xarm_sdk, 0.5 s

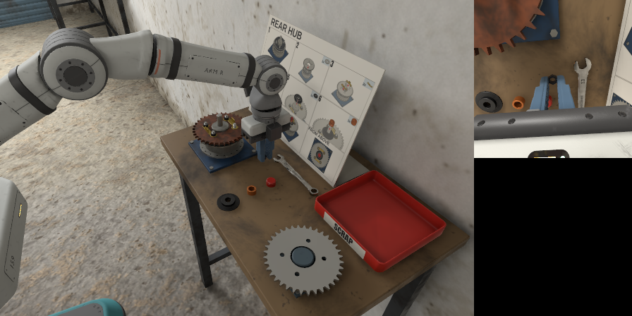R 782 7 47, -1 0 -100, 99 14 -1, 12. Base. Camera 498 -594 605, 25 72 -65, 93 -36 -4
arm.set_servo_cartesian([781.6, 6.9, 46.8, -179.6, -0.3, 98.1])
arm.set_gripper_position(94)
base.move(0.0, 0.0, 0.0)

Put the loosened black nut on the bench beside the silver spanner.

arm.set_servo_cartesian([782.8, 4.7, 13.7, -179.8, 0.0, 97.9])
arm.set_gripper_position(210)
base.move(-0.1, 0.0, 0.0)
